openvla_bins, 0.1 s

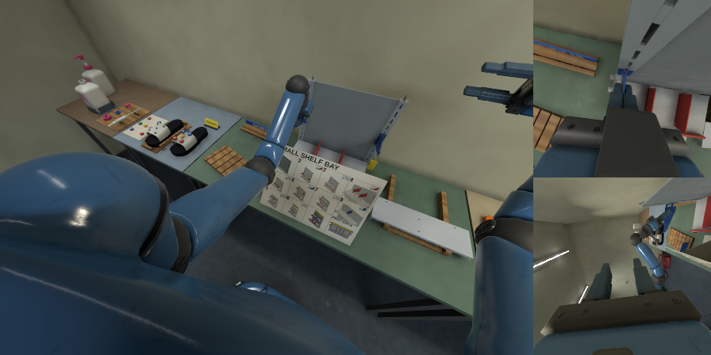R 478 -218 399, -82 -40 41, 10 60 79, 40. L 162 -273 816, 26 14 96, 88 37 -29, 7. Base. Camera 746, 0 -62 -79

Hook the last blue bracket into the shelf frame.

128 128 128 128 128 128 107 129 127 129 128 128 128 1 128 128 128
